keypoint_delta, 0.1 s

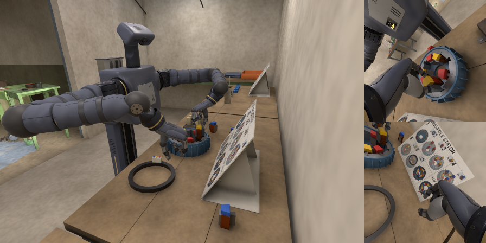R -35 339 568, 0 100 0, 95 0 31, 18, tips 15 24 125, 15 70 126, 6 43 74, -10 40 66, -21 39 60. L 72 382 922, -6 96 -28, 100 4 -7, 11, tips 16 -28 124, 16 -63 125, 7 -45 63, -10 -42 56, -22 -42 51. Base. Camera 505, -1 36 93, 100 4 0

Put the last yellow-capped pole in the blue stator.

R500500500495500499504500502t500500500i500500500m500500500r500500500l500500500 L500504500489500501511501499t501480494i503519494m500501500r500500501l500500500 B500500500
